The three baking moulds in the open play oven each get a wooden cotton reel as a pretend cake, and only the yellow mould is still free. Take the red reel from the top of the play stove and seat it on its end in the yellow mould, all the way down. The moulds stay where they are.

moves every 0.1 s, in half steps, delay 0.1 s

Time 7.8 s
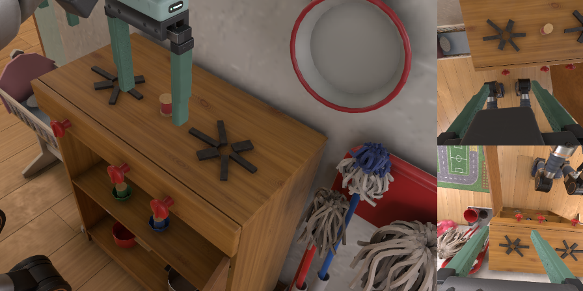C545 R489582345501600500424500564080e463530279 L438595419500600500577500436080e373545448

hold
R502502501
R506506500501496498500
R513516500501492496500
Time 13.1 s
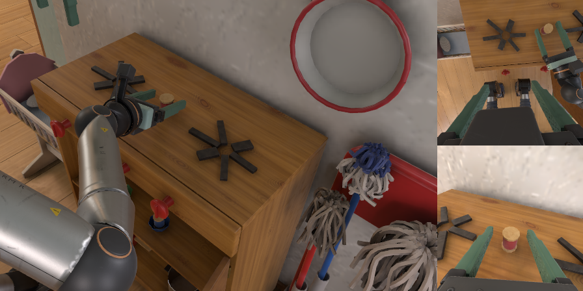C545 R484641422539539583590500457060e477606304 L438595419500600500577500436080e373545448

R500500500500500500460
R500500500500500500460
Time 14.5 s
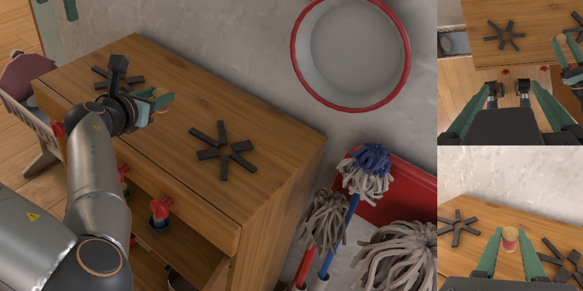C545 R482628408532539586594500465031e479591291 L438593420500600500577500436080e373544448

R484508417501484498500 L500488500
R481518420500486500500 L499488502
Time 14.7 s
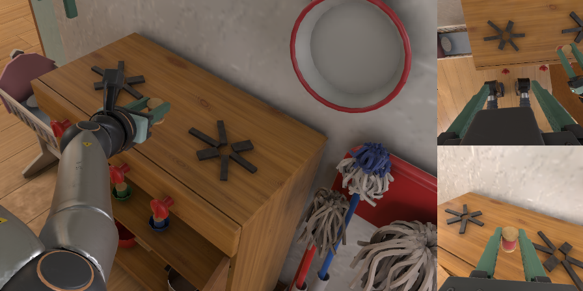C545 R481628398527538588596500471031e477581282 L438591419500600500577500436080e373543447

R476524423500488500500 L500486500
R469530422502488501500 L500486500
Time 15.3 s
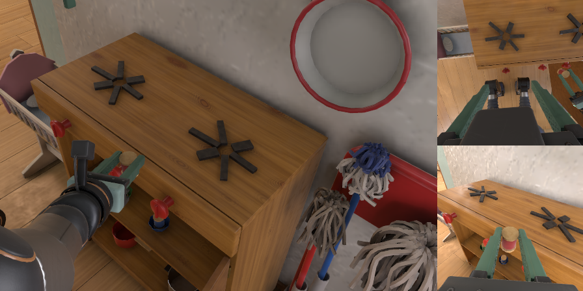C545 R471638371518540590598500481031e472560274 L438587419500600500577500436080e373541446

R467528445 L500492500
R478518462500498500500
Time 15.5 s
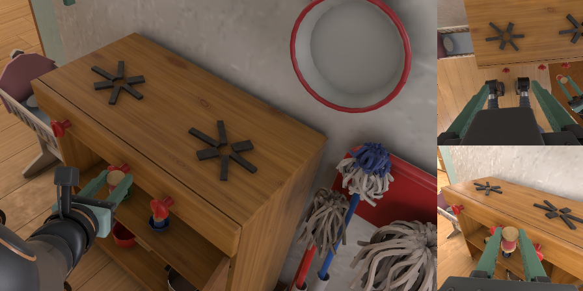C545 R467642363517539591598500482031e471559274 L438586420500600500577500436080e373541446

R489508483 L500498500
hold
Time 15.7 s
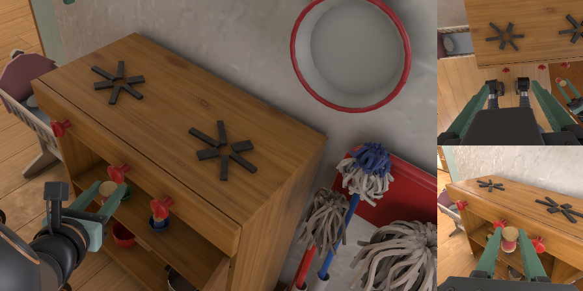C545 R465643360516539591598500482031e472559274 L438585419500600500577500436080e373540446

R500502500
hold
hold
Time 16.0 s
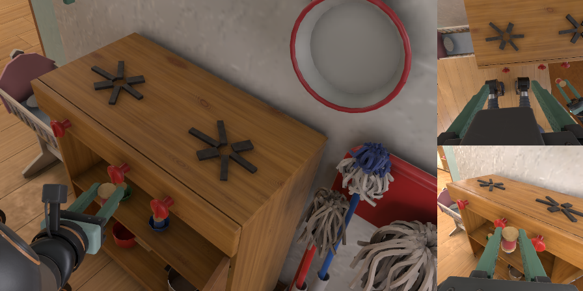C545 R465644360516539591598500483031e472559274 L438585419500600500577500436080e373540446

R500504500 L500506500
R500516500e496518494 L500516500e498512499
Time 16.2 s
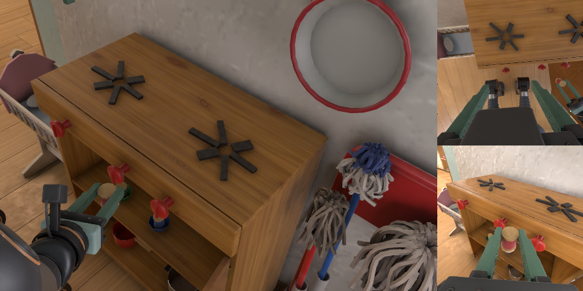C545 R465644360516539591598500483031e472559274 L438585419500600500577500436080e373540446

R500528500e496530494 L500528500e498526499
R499538502e499540497 L500538500e500538500
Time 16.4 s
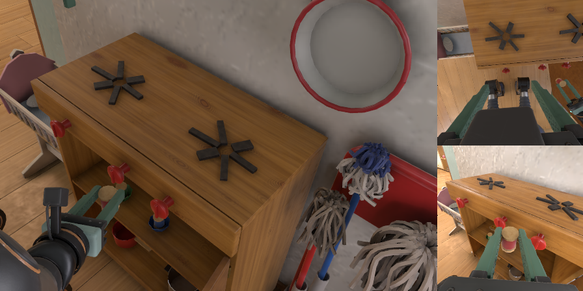C545 R465646360516539591598500482031e471560273 L438588419500600500577500436080e373541446

R500546500e502546501 L500546500e499544502
R500550500e502550501 L500550500e499546502
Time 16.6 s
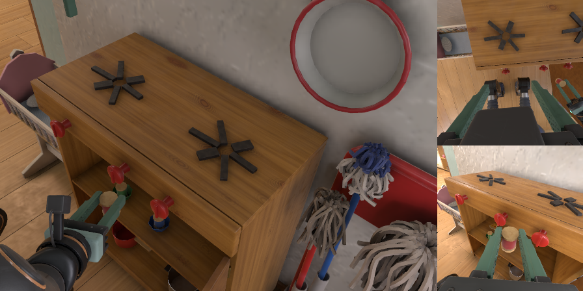C545 R465651360516539591598500482031e471565273 L438592419500600500577500436080e373545446

R500548500e502548501 L500550500e499546502
R500540500e500540500 L500540500e500540500
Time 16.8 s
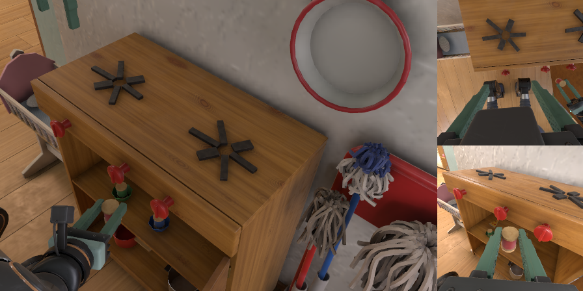C545 R465656360516539591598500483031e471571273 L438598419500600500577500436080e373550446

R500540500e500540500 L500538500e500540500
R500538500e498536499 L500536500e500538500
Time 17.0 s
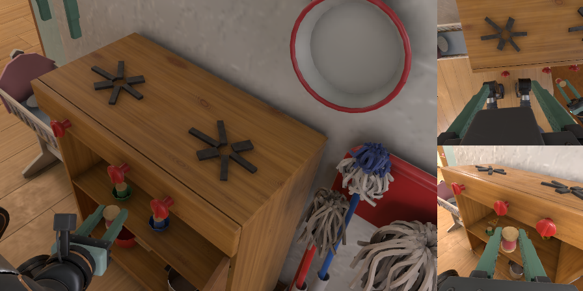C545 R465661360516539591598500482031e471575273 L438602419500600500577500436080e373555446

R500538500e500538500 L500538500e500538500
R500538500e500538500 L500538500e500538500
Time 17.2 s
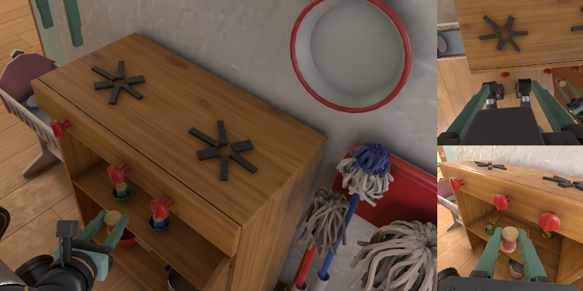C545 R465665360516539591598500482031e471579273 L438607419500600500577500436080e373559446

R500536500e500536500 L500536500e500538500
R500536500e500536500 L500538500e500538500
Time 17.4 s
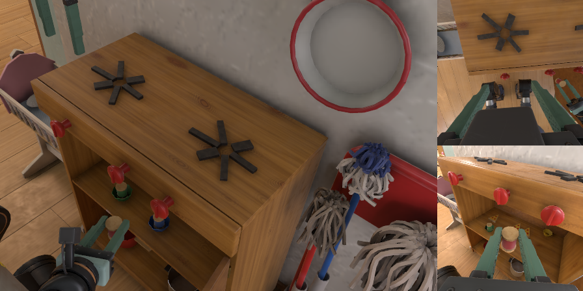C545 R465669360516539591598500482031e471584273 L438611419500600500577500436080e373563446

R500540500e500538500 L500540500e500540500
R500538500e500538500 L500538500e500538500
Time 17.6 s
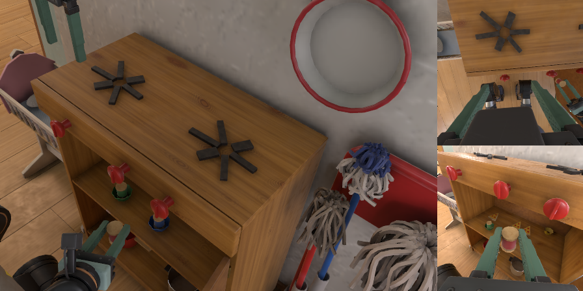C545 R465673360516539591598500482031e471588273 L438615419500600500577500436080e373568446

R500538500e500536500 L500536500e500538500
R500536500e500536500 L500536500e500536500
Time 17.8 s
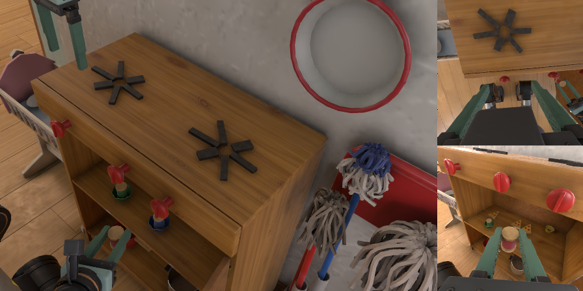C545 R465677360516539591598500482031e471592273 L438619419500600500577500436080e373572446

R500536500e500536500 L500538500e500536500
R500534500e498534499 L500536500e500536500
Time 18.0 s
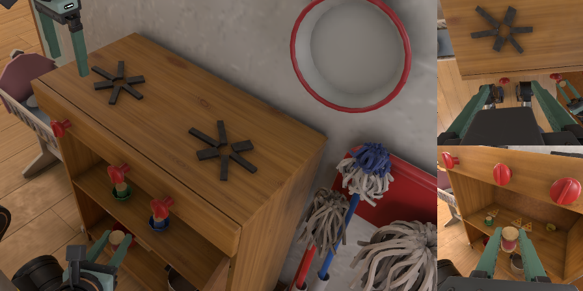C545 R465681360516539591598500482031e471596273 L438623419500600500577500436080e373576446

R500532500e498532499 L500530500e499534497
R500524500e496522499 L500522500e500530496
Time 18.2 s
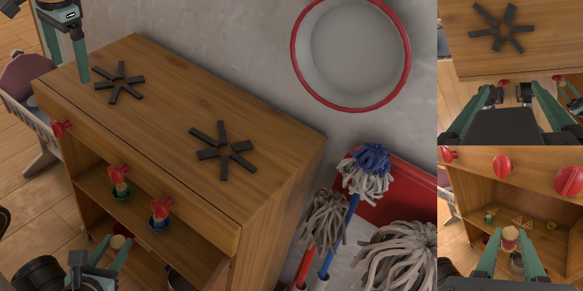C545 R465685360516539591598500482031e471600273 L438627420500600500577500436080e373580446

hold
hold
